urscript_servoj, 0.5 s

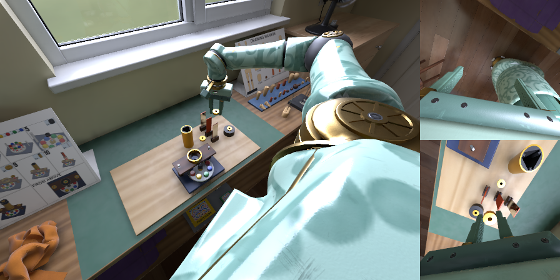R joints 93 80 -98 95 -120 91 -124, 438 -502 884, 1 -1 -100, 92 39 0, 27. L joints -19 6 8 122 47 -116 35, 243 297 673, 0 0 -100, 0 -100 0, 110. Torso joints 294. Base. Head -52 49. Camera 131 -62 1326, 40 -52 -76, -79 -61 0
servoj([1.6306, 1.3968, -1.7137, 1.6541, -2.0905, 1.5845, -2.1713]) # right
rq_move(193) # right
servoj([-0.3361, 0.0966, 0.1323, 2.1353, 0.8251, -2.0293, 0.6179]) # left
rq_move(0) # left
set_torso([0.294])
set_base([0.000, 0.000, 0.0000])
set_head([-0.9156, 0.8625])

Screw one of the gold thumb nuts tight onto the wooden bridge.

servoj([1.5970, 1.4174, -1.7324, 1.9853, -2.1751, 1.5674, -2.4894]) # right
rq_move(219) # right
set_base([0.000, 0.000, -0.0003])
